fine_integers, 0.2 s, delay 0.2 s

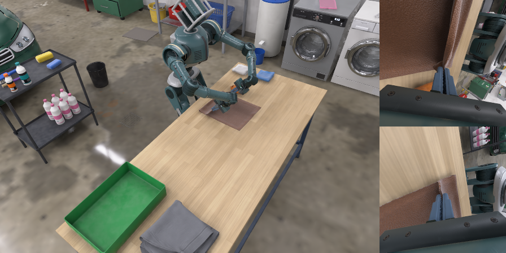R 351 -195 68, -67 0 -74, -74 4 67, 3. L 363 50 70, -67 -1 -74, -74 4 67, 3. Base. Camera 1149 -1467 1350, -45 56 -69, 80 59 -4
35112,-19537,6755,17492,-18261,-6746,281,36348,4957,7034,17450,-18136,-6627,309,0,0,0

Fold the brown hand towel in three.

36608,-19591,5163,17140,-17781,-7149,0,37791,4911,5503,17007,-17787,-7106,0,-11,21,0
